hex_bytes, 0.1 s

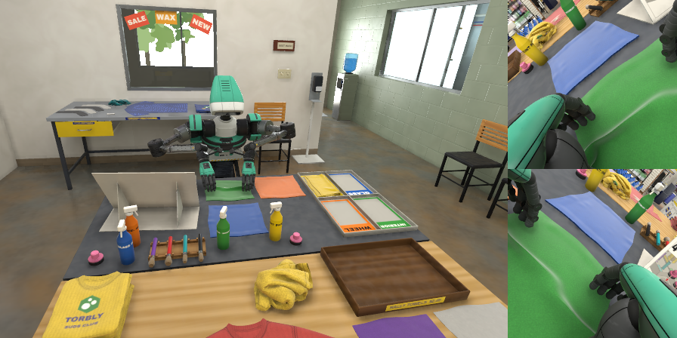R -209 776 1473, 8 100 -1, 35 -4 -94, 72, tips 15 4 124, 21 90 126, 4 90 126, -12 91 122, -27 89 109. L -26 779 1495, -7 100 -3, -5 2 100, 72, tips 15 -3 124, 21 -90 126, 4 -90 125, -12 -90 121, -27 -92 108. Base. Camera 806, 2 41 91, 100 -4 0

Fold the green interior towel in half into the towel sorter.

7FE8008178008008004218008008008008008008008008008008008008008008007FF7FF8178008008003F5800800800800800800800800800800800800800800800800800800
